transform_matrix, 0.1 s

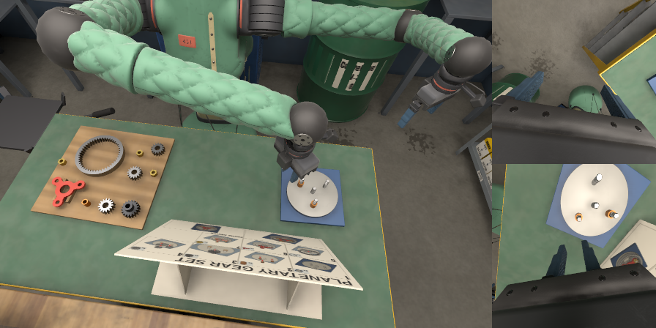R 692 318 107, 0 0 -100, 82 57 0, 30. L 494 704 129, 0 0 -100, 50 -87 0, 110. Camera 1044 203 746, -50 -1 -86, -4 100 2
right matrix: -0.572 0.820 -0.002 0.692 0.820 0.572 0.002 0.318 0.003 -0.001 -1.000 0.107; gripper: 0.030
left matrix: 0.866 0.501 -0.004 0.494 0.501 -0.866 -0.001 0.704 -0.003 -0.001 -1.000 0.129; gripper: 0.110

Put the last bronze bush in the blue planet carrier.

right matrix: -0.480 0.877 -0.003 0.699 0.877 0.480 0.001 0.264 0.002 -0.002 -1.000 0.104
